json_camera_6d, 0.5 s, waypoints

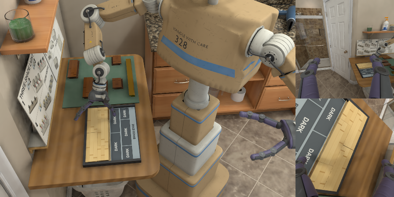R -244 93 1380, -17 93 34, -81 7 -58, 126, tips 0 -98 130, 0 97 132. L 286 101 828, -100 3 5, 2 -72 69, 126, tips 0 75 146, 0 -74 147. Base. Camera 1119, 1 -71 -71
{"right": {"position": [-0.244, 0.093, 1.380], "rotation": [0.564, 0.373, -0.737, -0.809, 0.067, -0.585], "gripper": 0.126, "thumb": [0.000, -0.098, 0.130], "index": [0.000, 0.097, 0.132]}, "left": {"position": [0.286, 0.101, 0.828], "rotation": [-0.057, -0.692, -0.720, 0.018, -0.722, 0.692], "gripper": 0.126, "thumb": [0.000, 0.075, 0.146], "index": [0.000, -0.074, 0.147]}, "base": [0.000, 0.000, 0.000]}

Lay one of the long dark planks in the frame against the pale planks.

{"right": {"position": [-0.278, 0.011, 1.461], "rotation": [0.776, 0.445, -0.446, -0.579, 0.225, -0.784], "gripper": 0.126, "thumb": [0.000, -0.098, 0.130], "index": [0.000, 0.098, 0.131]}, "left": {"position": [0.286, 0.101, 0.828], "rotation": [-0.057, -0.692, -0.719, 0.017, -0.721, 0.693], "gripper": 0.126, "thumb": [0.000, 0.075, 0.146], "index": [0.000, -0.074, 0.147]}, "base": [0.000, 0.000, 0.000]}
